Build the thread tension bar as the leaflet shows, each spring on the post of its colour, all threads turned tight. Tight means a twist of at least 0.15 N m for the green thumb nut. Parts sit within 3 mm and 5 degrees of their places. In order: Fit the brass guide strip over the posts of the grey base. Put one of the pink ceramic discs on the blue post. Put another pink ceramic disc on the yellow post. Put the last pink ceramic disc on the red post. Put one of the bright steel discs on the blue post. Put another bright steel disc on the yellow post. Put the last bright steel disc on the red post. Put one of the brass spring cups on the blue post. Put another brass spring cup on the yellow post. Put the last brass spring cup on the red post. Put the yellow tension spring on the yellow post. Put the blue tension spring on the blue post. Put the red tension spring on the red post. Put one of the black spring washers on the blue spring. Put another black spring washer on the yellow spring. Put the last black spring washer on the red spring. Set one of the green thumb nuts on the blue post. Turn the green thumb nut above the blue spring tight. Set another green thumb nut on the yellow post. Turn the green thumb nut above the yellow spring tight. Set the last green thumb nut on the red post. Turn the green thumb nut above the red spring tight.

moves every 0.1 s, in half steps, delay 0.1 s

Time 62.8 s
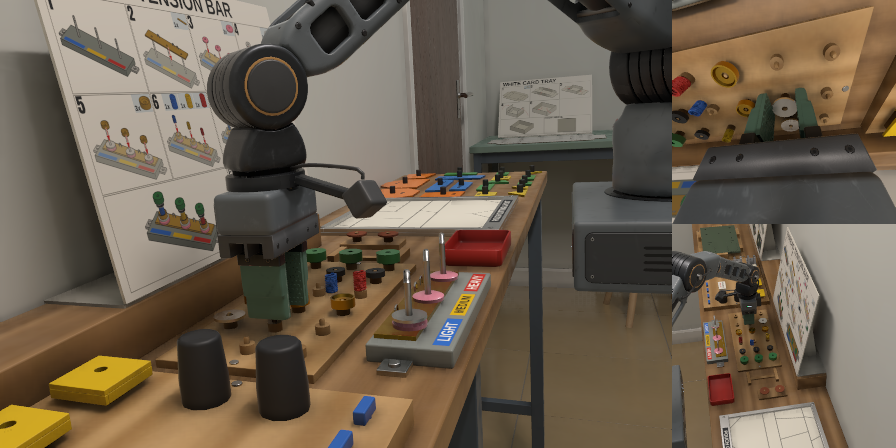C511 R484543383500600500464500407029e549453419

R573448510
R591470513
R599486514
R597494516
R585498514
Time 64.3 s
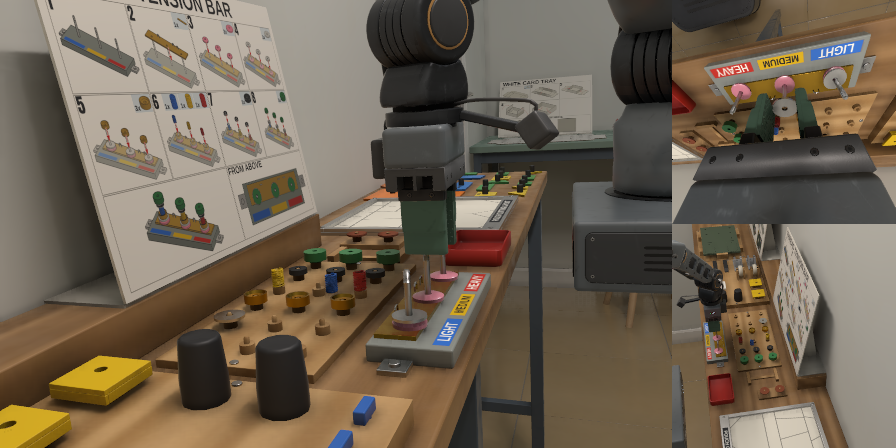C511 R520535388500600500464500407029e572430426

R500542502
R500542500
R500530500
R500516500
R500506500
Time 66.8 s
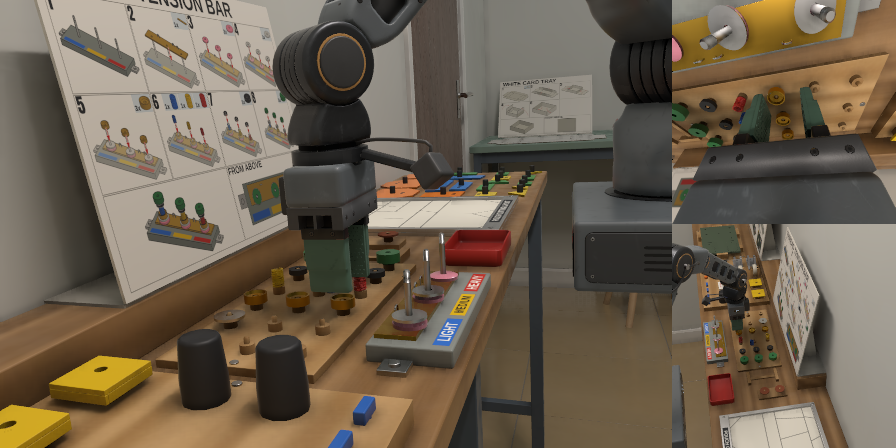C511 R492541387500600500464500407039e554445422

R407500499
R419500499
R440500497
R462500499
R482500501
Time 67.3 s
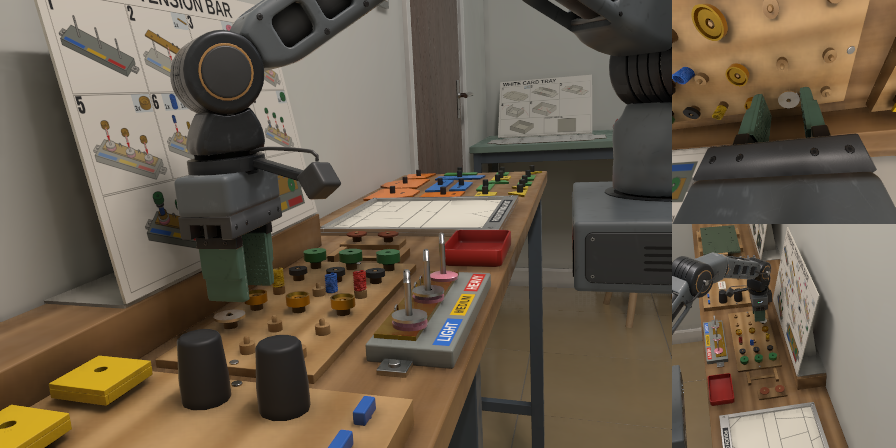C511 R474541387500600500464500407039e545458421

R492500500
hold
hold
hold
R502510498
R500520498
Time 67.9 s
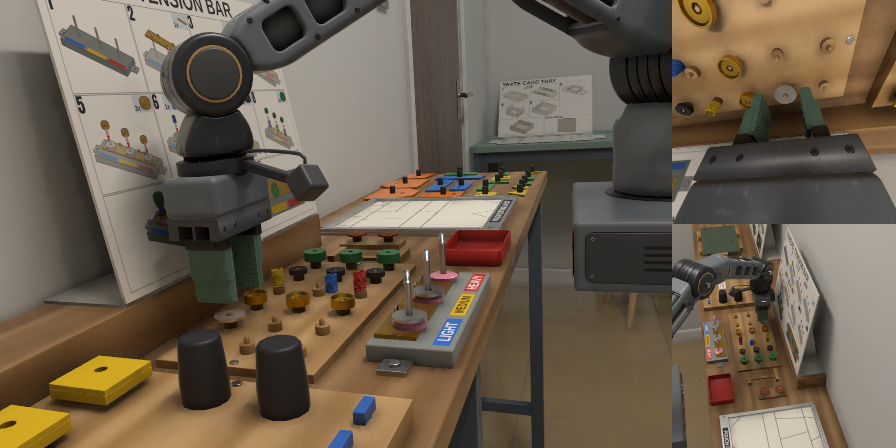C511 R472541387500600500464500407039e543461421

R500524500
R500522502
R502518502
R500512500
hold
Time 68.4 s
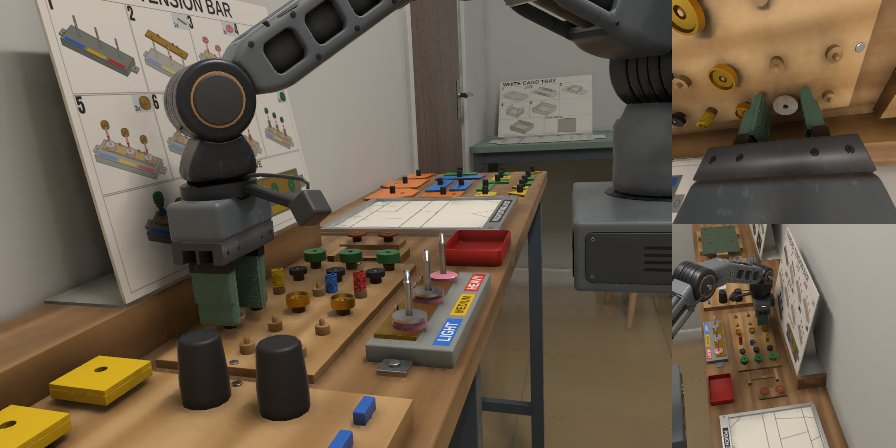C511 R472547387500600500464500407039e542463420

hold
R500498500498500500483
hold
R500500500
hold
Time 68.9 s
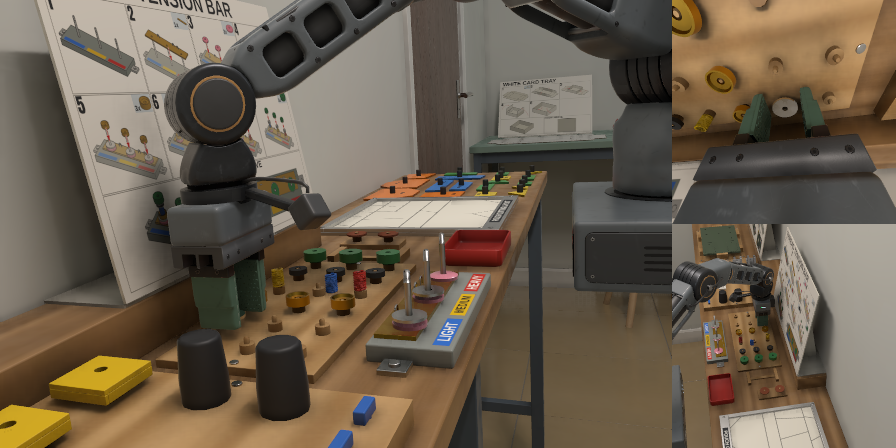C511 R472547387500600499464499407035e542464420

hold
hold
hold
R500500500500500500490
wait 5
R500484500
R506466503
R525450509
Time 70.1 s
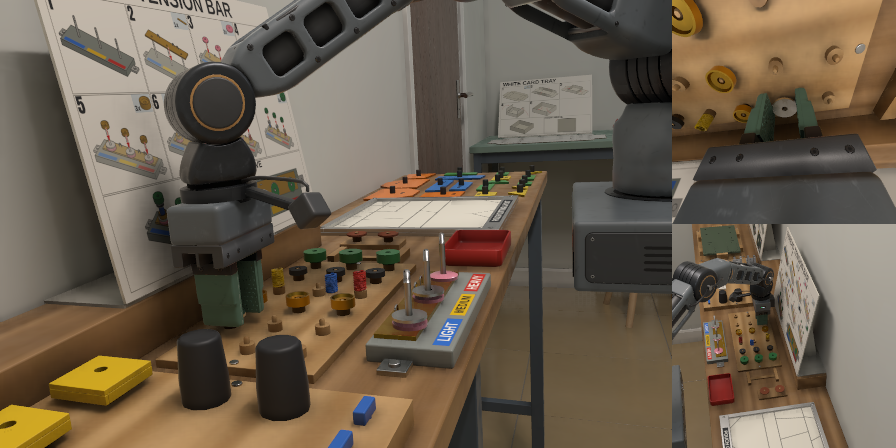C511 R472546387500600499464499407029e542463420

R548444515
R569452521
R584466528
R592480529
R594488530
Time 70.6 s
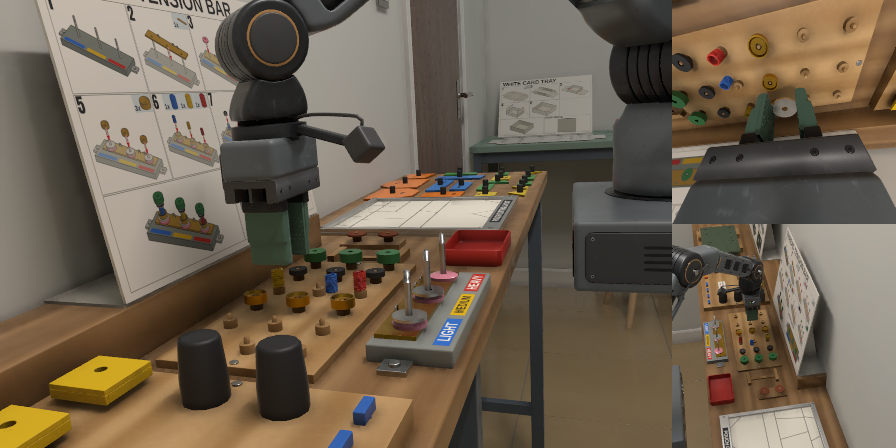C511 R487534392499600499464499407029e554444425

R594494532
R594498532
R594500530
R589498527
R573498524
